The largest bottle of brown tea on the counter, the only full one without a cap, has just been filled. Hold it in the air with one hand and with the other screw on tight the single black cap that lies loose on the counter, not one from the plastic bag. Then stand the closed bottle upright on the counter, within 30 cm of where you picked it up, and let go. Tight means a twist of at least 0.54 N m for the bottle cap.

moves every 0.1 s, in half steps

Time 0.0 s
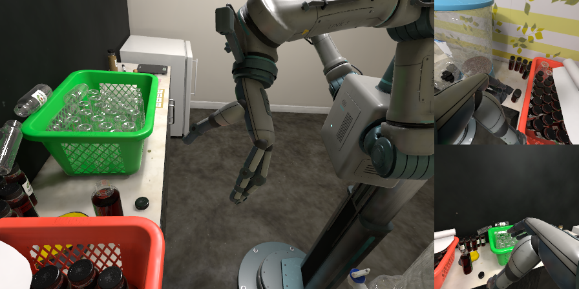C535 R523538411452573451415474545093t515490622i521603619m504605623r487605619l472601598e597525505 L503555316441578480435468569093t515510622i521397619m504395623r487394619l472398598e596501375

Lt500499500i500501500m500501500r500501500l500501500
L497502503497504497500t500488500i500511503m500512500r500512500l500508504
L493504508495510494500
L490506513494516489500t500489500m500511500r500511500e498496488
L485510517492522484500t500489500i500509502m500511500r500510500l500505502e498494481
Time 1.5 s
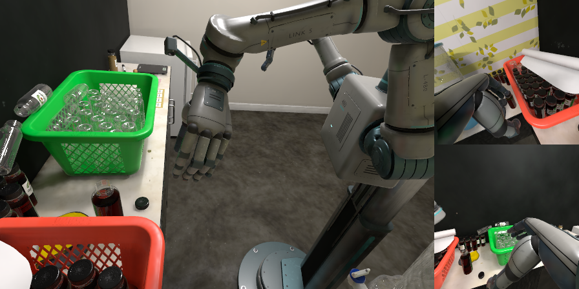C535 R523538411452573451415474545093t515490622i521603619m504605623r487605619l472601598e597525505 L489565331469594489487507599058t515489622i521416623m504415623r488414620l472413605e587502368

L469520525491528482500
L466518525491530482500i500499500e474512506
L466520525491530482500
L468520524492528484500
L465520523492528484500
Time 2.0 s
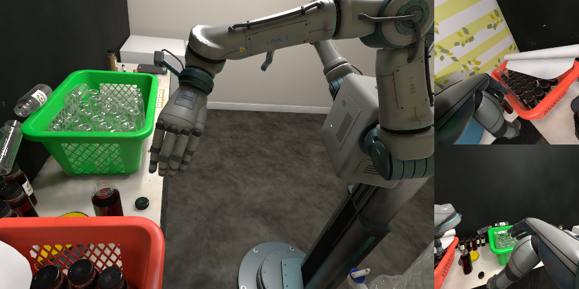C535 R523538411452573451415474545093t515490622i521603619m504605623r487605619l472601598e597525505 L481570338483598487516516597060t515490622i521415623m504415623r488414620l472413605e579505369

L464522522491530482500
L464524522491530482500
L462524523493530482500
L462522523493528482500
L461522522492528484500
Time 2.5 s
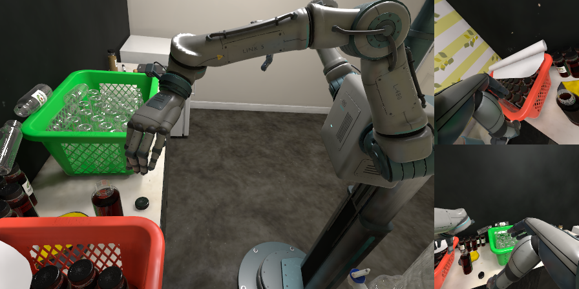C535 R523538411452573451415474545093t515490622i521603619m504605623r487605619l472601598e597525505 L472576343495598483543517589060t515490622i521415623m504415623r488414620l472413605e570510367

L459524523492530484500e468524502
L461524522492530484500
L460524520492530484500
L460526520492530484500
L458526518492530484500
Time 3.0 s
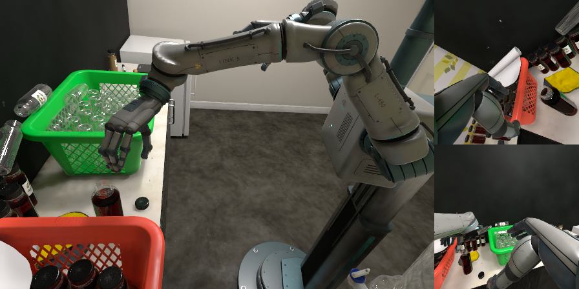C535 R523538411452573451415474545093t515490622i521603619m504605623r487605619l472601598e597524505 L460584349507596474571514569060t515490622i521415623m504415623r488414620l472413605e560518366

L457526520493532485500
L457526520493532485500
L458526518493530485500
L457526517493530485500
L456526515493530485500
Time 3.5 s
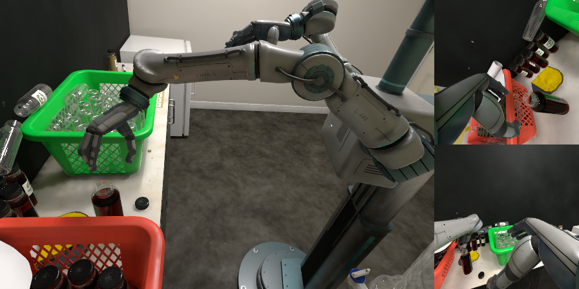C535 R523538411452573451415474545093t515490622i521603619m504605623r487605619l472601598e597524505 L449590354512593465588506547060t515490622i521415623m504415623r488414620l472413605e550530364

L462522510493526488500
L472518507495520491500
L484510505498512494500
hold
hold
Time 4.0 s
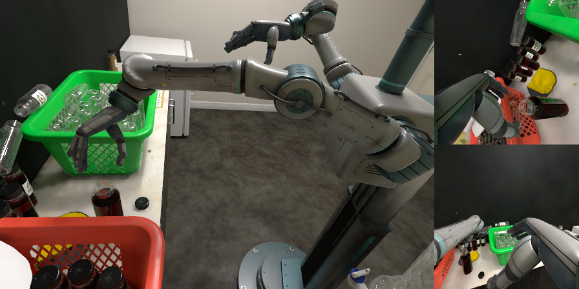C535 R523538411452573451415474545093t515490622i521603619m504605623r487605619l472601598e597524505 L443594355514590460595500532060t515490622i521415623m504415623r488414620l472413605e545541364

L498502501
L494514505
L488532507
L492548499
R497500503 L498558488t500495500i500503500m500505500r500504500l500504501
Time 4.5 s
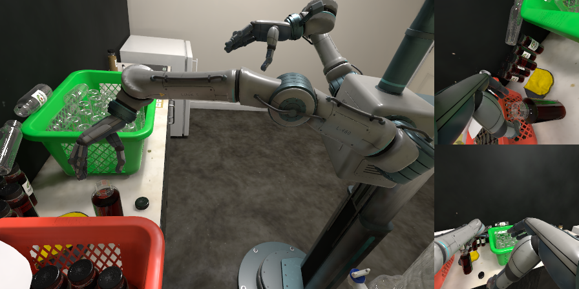C535 R523538411452573451414474545093t515490622i521603619m504605623r487605619l472601598e597524505 L441602356514590460595500533060t515490622i521415623m504415623r488414620l472413605e543546364

R487502516496498501500 L503550482
R476506527493498501500 L505536483r500504500l500504501
R480504524 L502518493i500502500r500503500
Li500502500
R500500500 Lr500501500
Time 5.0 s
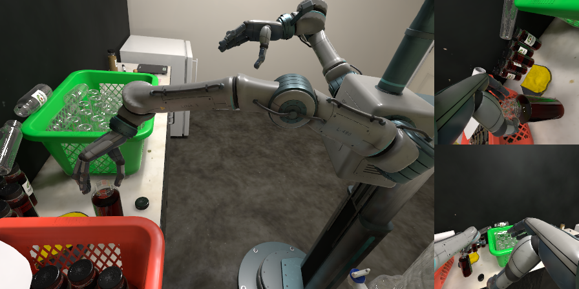C535 R519538415453571448414476545093t515490622i521603619m504605623r487605619l472601598e597528508 L442609353514590460595500532050t515485622i521419623m504420623r488419620l472418606e543546362

Lt500498500i500499500m500503500r500505500l500497499
Lt501484497i500507500m500507499l500498500
Lt500492500m500511500r500510500l500508502
Lt500492500i500508500m500512500r500513500l500507502
Lt500509501i500510500m500512500r500513500l500510502
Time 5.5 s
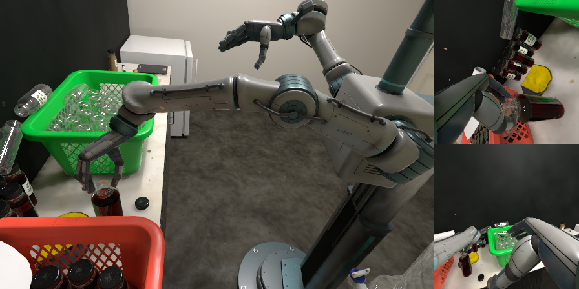C535 R519538415452571448414476545093t515490622i521603619m504605623r487605619l472601598e597528508 L442608353514591460595500533034t515477622i521427623m504430624r488432620l472423607e543546362

Lt501494498i500509499m500501499r500505500l500510501
Lt502476492i500514497m500503498
Lt504459482i499519494m500504497
Lt504464484m500508496
Lt503473490i499519495m501511497r500502500l500503500
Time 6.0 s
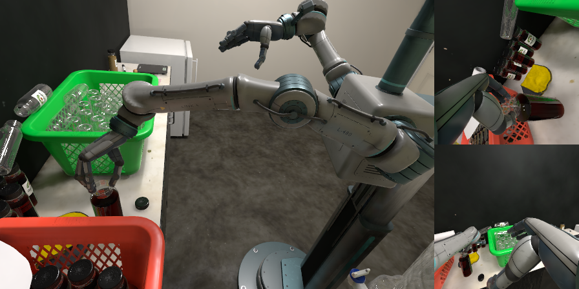C535 R520538415452571448414476545093t515490622i521603619m504605623r487605619l472601598e597528508 L442608353514591460595500533028t515472620i521430623m503428623r488435620l472432608e543546362

Lt503476491i500521495m501513496
hold
Lt502475490m500512496
R495502504497498500500 L501498502e503496507
R474508531491496502500 L508488507500502500500
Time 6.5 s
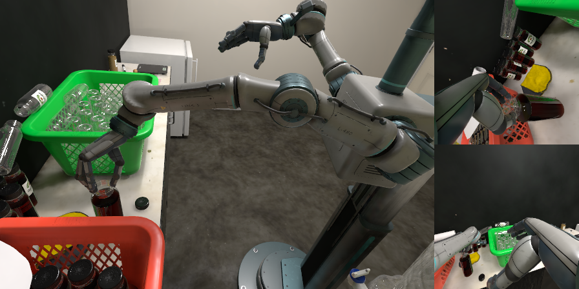C535 R518539415453570447414476544093t515490622i521603619m504605623r487605619l472601598e597529509 L442608353514591460595500532028t516474621i522431623m503430623r488437620l472435608e543546363

R450516562484494503500 L517476517498504501500
R442524581480494501500 L533466535498506501500t502470487i498521494m501512496
R448530586478494502500 L553464552500506500500t503466485i498524493m501513496
R458540585477492503500 L566470562500506500500t504463482i499526492m501514495
R464548583474492503500 L573480564500508500500e551436534
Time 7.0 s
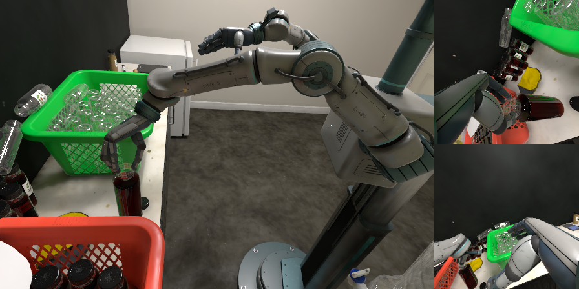C535 R504547437456557431411483542093t515490622i521603619m504605623r487605619l472602598e604546520 L455602365511591459596501527028t516473621i522431623m504430623r488437620l472435608e551529367

R473558578471492503500 L574488566499508498500i499526492
R484568575471492503500 L574490569500506497500t503463482m501515495
R497578567473492504500 L574490569502506499500
R513584554473492504500 L574490569500508500500e544464516
R526588538474492503500 L574492569499508498500e535470505
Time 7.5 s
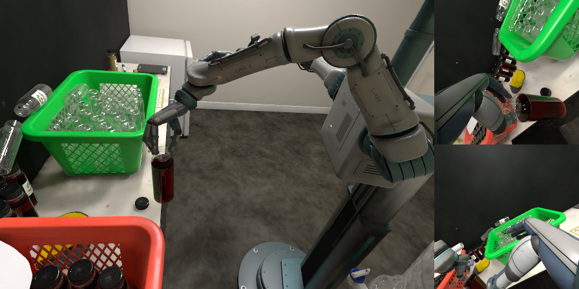C535 R502567454461535415408492539093t515490622i521603619m504605623r487605619l472602598e618562527 L475600384507590458598501519028t515473621i523431623m505429624r488437620l472435608e565516375

R530590524474494503500 L573494567500506497500e530474499
R530584512478494502500 L565496561502506499500e522478495
R531576500483496501500 L558496556502508499500e519484495
R532574492484496503500 L560496555502508499500t506463481m500516494e515488493
R535582482484496503500 L566496559499508498500e512490493
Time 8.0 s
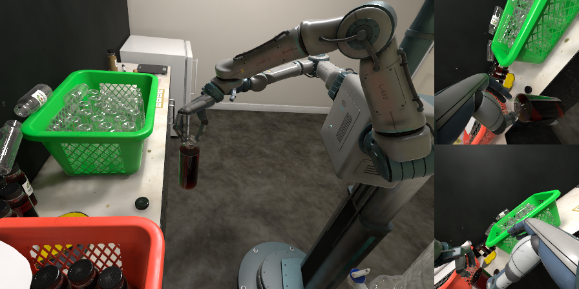C535 R511589455465518408406497535093t515490622i521603619m504605623r487605619l472602598e627569528 L493600400505590458599501512028t515473621i523431623m505429624r488437620l472435608e572511374

R537586473481496502500 L571496566499508498500e512490498
R536586465483496501500 L574496569502510499500e513492503
R536586458486496501500 L573496567502512499500e510494502
R531582452487496503500 L566494562500512500500e503498500
R525572451487498503500 L556494553500510500500e498500501
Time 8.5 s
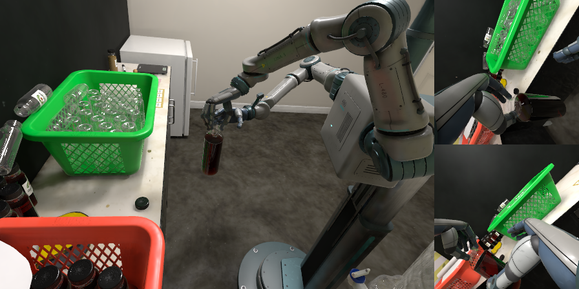C535 R519610446468505406405499532093t515490622i521603619m504605623r487605619l472602598e621573527 L510599416500590457600501502028t516473621i523431623m505429623r488437620l472435608e575509374

R518554459491498502500 L542496538500508497500
R512538470496498501500 L530496527500506497500
R506516485497500500500 L516496513
L505496503500502500500
hold
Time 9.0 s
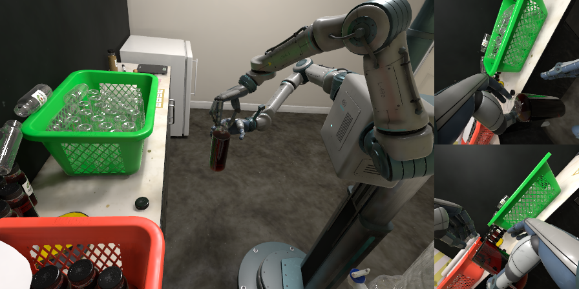C535 R522618439468500405405500532093t515490622i521603619m504605623r487605619l472602598e614577526 L517598422499590457600500497028t516473621i523431623m505429623r488437620l472435608e576508375

hold
R492496484t500505500i500496501m500495500r500495500l500497502
R484494464
R477496446m500495500l500497502
R475500438t500504500m500496500r500496500l500497502
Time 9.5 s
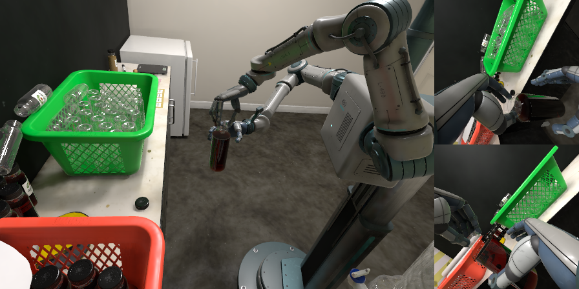C535 R518617430468500405405500532090t515495622i521599620m504600623r488600620l472598600e607578524 L517599422499590457600500497028t516473621i523431623m505429623r488437620l472435608e576508375

R479500442
R486500457i500498501
R494502479i500497501m500499500
hold
hold
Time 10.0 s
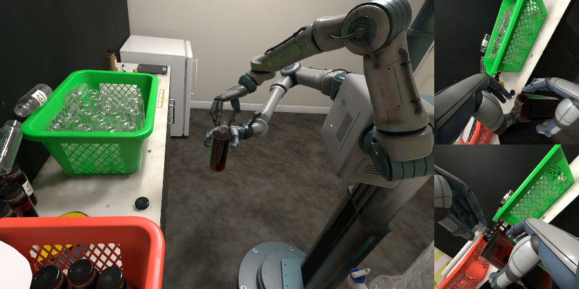C535 R515618423468500405405500532084t515498622i521597621m504598623r488598620l472596601e598581520 L517599422499590457600500497028t516473621i523431623m505429623r488437620l472435608e576508375

Rt500506500i500498501m500494500r500495500l501495502
Rt500512500i500493502m500488500r500489500l501490504
R502498499i500493502m500488500r500489500
Rt500510500i500490501m500488500r500489500l500492503
Rt500507500i500488501m500488500r500489500l500490503
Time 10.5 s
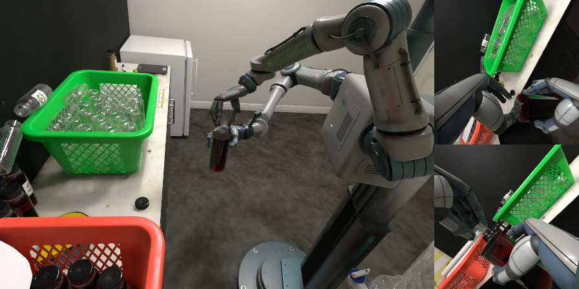C535 R515618422468500405405500532061t515509622i521587623m504584623r488584620l472585606e599581520 L517599422499590457600500497028t516473621i523431623m505429623r488437620l472435608e576508375

R500500500t500499500i500488500m500488500r500489500l500489502
Rt500494500i500489500m500501500r500501500l500495501
Rt500508499i500499500m500499499r500500499l500501500
Rt500528496i500494500m500497499r500496499l500503500
Rt502544489i499485499m500488497r500494499
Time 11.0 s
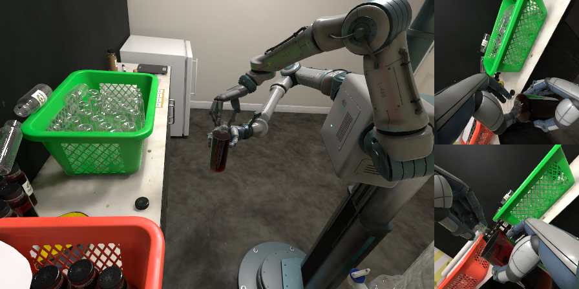C535 R515618422468500405405500532057t516510623i521582623m504582623r487581619l472580607e598581520 L517599422499590457600500497028t516473621i523431623m505429623r488437620l472435608e576508375

Rt503542488i499479498m500486497
Rt503544485i499474496m501481496r501493499l500496501
hold
Rt503543485
Rl500497500
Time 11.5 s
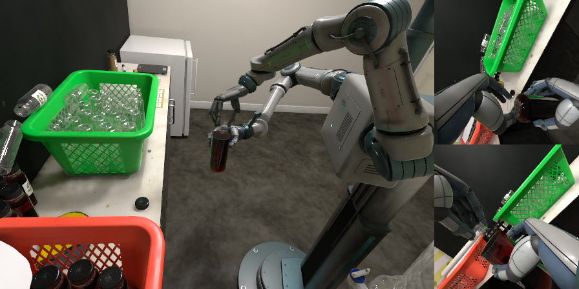C535 R515618422468500405405500532056t516510623i521581623m504581623r488581619l472577607e599581520 L517599422499590457600500497028t516473621i523431623m505429623r488437620l472435608e576508375

L502500499t504472488i497520494m500513495
Lt501490497i499507499m500504499
Rt503544484m500482496l501499500 Lt500501500i500499500m500499500r500499500l500499500
Lt500503500i501497500m500497500r500496500l500496500
Lt500505500i501496500m500495500r500494500l501495500
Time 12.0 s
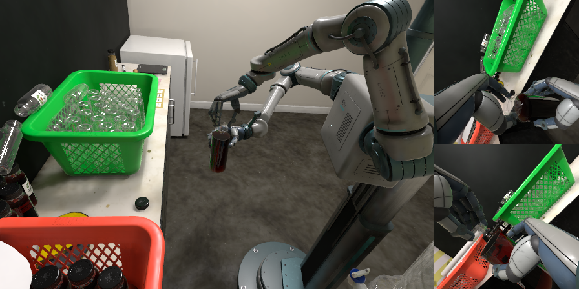C535 R515618422468500405405500532056t516511623i520582623m503581623r488581619l472577607e598581520 L517599422499590457600500497033t516475621i523428623m505426624r488434620l472433608e576508375

Lt500508500i499494500m500494499r500490500l501490499
Lt500505500m500496499r500491500l501491499
Lt499502501i498498500m499501500l500493499
Lt499506501i499495500m499497500r500491500l499491498
L500494500i499496500
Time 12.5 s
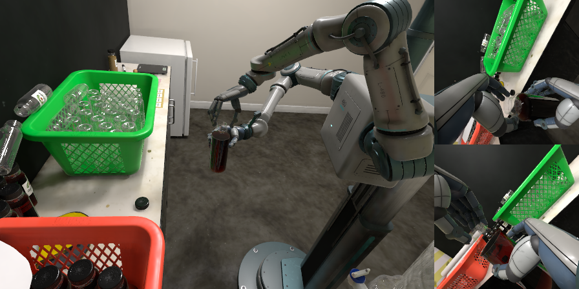C535 R515618422468500405405500532056t516511623i520582623m503581623r488581619l472577607e598581520 L517599422499590457600500497047t515483622i521421623m504421623r488421620l473420607e576508375

L500484500l499495499
Rt502543484r500493500l500498500 L501474502t500505500i500495500m500495500r500495500l500495499
L500470497501500502500
L492476478505502503500
L482488455512506506500
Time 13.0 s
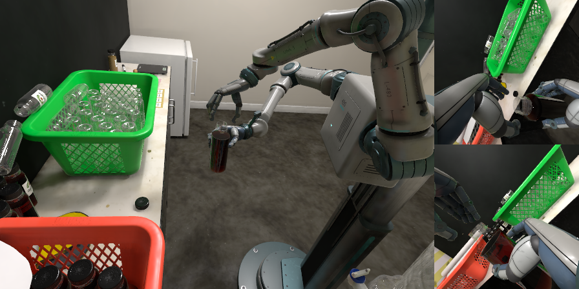C535 R515618423468500405405500532056t516511623i520582623m503582623r487581620l472577607e598581520 L515592419497592460600502496059t515489622i521415623m504416623r487415620l473414605e578506371

L469512433520508509500
L459530418527512511500
Rt501543484i501474496 L450544417527516511500
L444554424526516510500
L441560437522518505500
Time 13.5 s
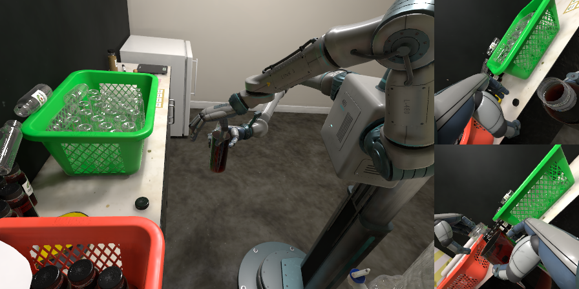C535 R515618422468500405405500532056t515511623i521582623m503582623r487581620l472577607e598581520 L502603400485598484598513485059t515489622i521415623m504415623r487415620l473413605e573506347

L436564446519520505500
L431566453515520503500
L426566457511522501500
L423568462508522501500
L421566466506522498500
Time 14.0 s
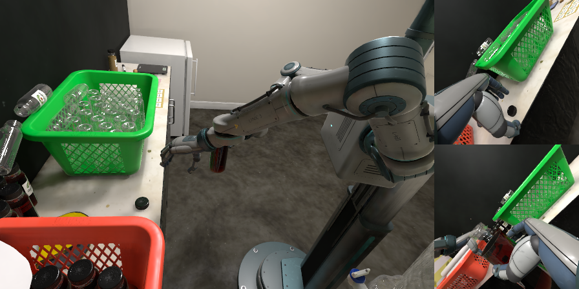C535 R515618422468500405405500532056t515511623i521582623m503582623r487581620l472577607e598581520 L482622389483599500593516467059t515489622i521415623m504415623r487415620l473413605e560521331

L418564469502524493500
L415562471500526490500
L410554472498526488500
L411540477498524488500e457548625
L425526486496522488500e464566586
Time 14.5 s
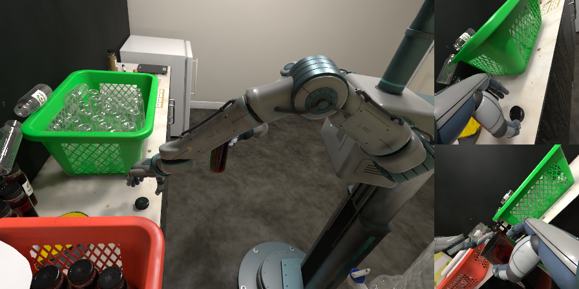C535 R515618423468500405405500532056t515511623i521582623m503582623r487581620l472577607e598581520 L460637381496600501584504446059t515489622i521415623m504415623r487415620l473413605e547534351

L447522489496516488500e471568547
L471510493498508494500
hold
hold
hold
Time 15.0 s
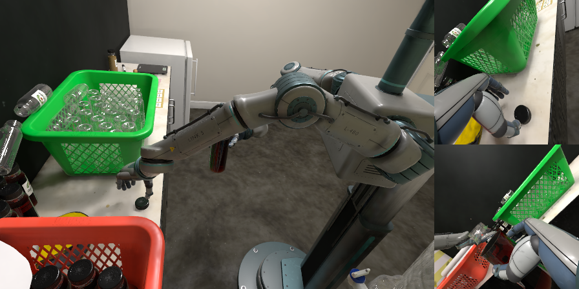C535 R515618422468500405405500532056t515511623i521582623m503582623r487581620l472577607e598581520 L455639379500600500581500441059t515489622i521415623m504415623r487415620l473413605e543543357

hold
hold
L502514499
L504530499
L506546498
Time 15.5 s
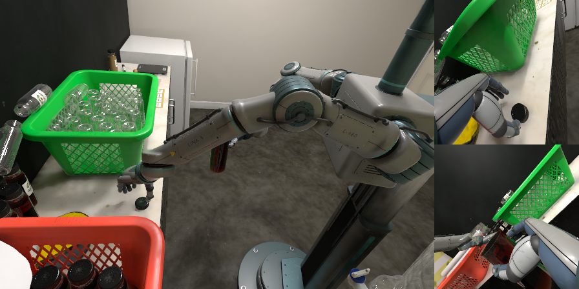C535 R515618422468500405405500532056t515511623i521582623m503582623r487581620l472577607e598581520 L455644379500600500581500441059t515489622i521415623m504415623r487415620l473413605e543545357

L503554497t500498500i500501500m500502500r500502500l500502501
L502548499
L503534500
L503516500i500501500
Lt500499500i500498500m500501500
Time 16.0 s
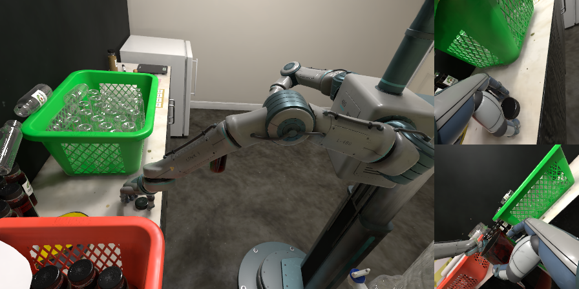C535 R515618422468500405405500532056t515511623i521582623m503582623r487581620l472577607e598581520 L456653379500600500581500441056t515488622i521416623m504417623r488417620l473415606e540552355

L500500500t501491499i500502500m500503499
Lt501482497i500507500m500506499r500504500l500504501
Lt500498500i500501500m500505500
Lt499496500i500507499m500511500r500512500l500511502
Li500506499m500511500r500512499l500512501
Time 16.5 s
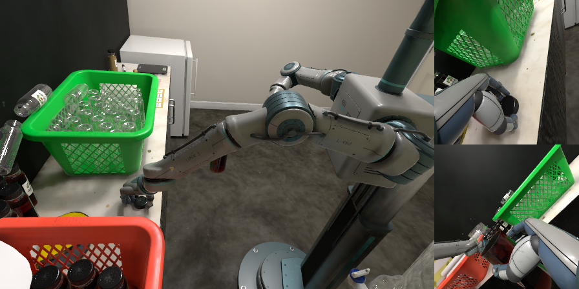C535 R515618422468500405405500532056t515511623i521582623m503582623r487581620l472577607e598581520 L456654379500600500581500441042t515479622i521420623m504424623r488422620l473420607e540552355

Lt500496500m500512500r500513499l500512501
Lt500508500i500511500m500498500r500506500l500506500
Lt500507500r500505500l500506500
Rt501543484i499474496r502492499l499498501 Lt500501500i500506501m500500499r500501500l500501500
Lt502476495i500501499m500510498
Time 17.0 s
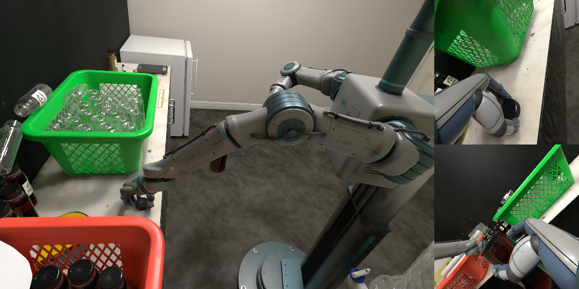C535 R515618422468500405405500532056t514511623i521582623m503582623r487581620l471578607e598581520 L456653379500600500581500441041t515485622i521432623m504427623r488435619l473433608e540552355

Lt504459486i499508497m501515496r500499500l500498500
Lt504463487i499512497
Rm502481495r501493499l501496500 Lt502469489i499519495m501516496r500501500l500502500
Lt502472490m501519495r500504500l500504500
Rl501498500
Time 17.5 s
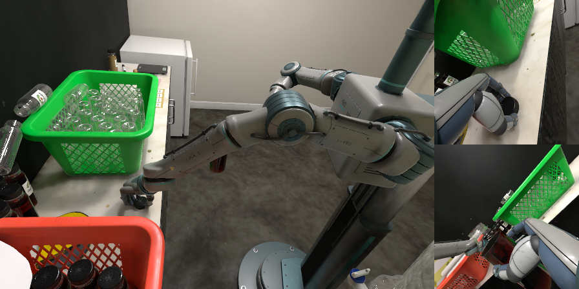C535 R515618422468500405405500532056t514511623i520582623m504582623r488582619l472577607e598581520 L456653379500600500581500441034t516477622i521428623m504429624r488436619l473435608e540552355

Lt502468488i499520495
L502498499500502500500t503462484i499523494m501519494
L506480501500506500500t504459481i499525493m501520493
L509456505500510500500
L521428514500516500500m501521492
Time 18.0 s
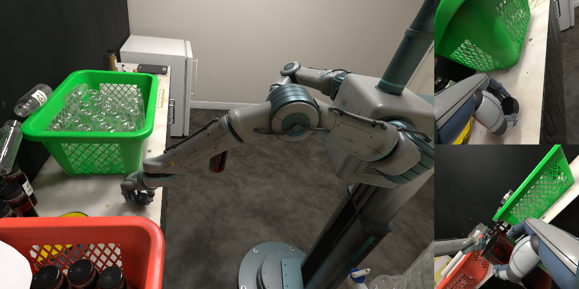C535 R515618422468500405405500532056t514511623i520582623m504582623r488582619l472578607e598581520 L457647380500600500577500437033t516477622i521429623m503429624r488438619l473436608e541548354

L535414521500520500500t503459481e527426504
L545412527500520500500
L554416531499520498500
Rt503543484l499497501 L558420533500520497500
L561422538500520497500
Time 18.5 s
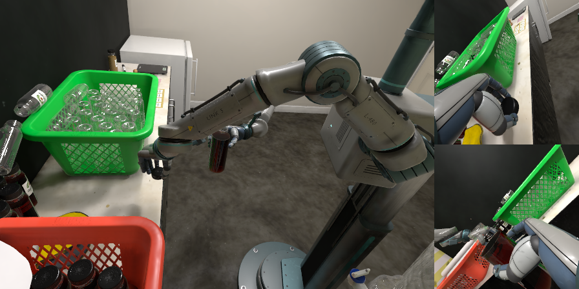C535 R515618422468500405405500532056t514511623i520582623m504582623r488582619l471578607e599581520 L471624388500600500564500423033t516477622i521429623m503429624r488438619l473436608e551527355

L564426541500520500500
L568428543500520500500
Rt504543484r500492499l501496500 L571432546500520497500e554446516
L570436549500520497500e554452518
Rm500481496l501498500 L570440549499522498500e554458513
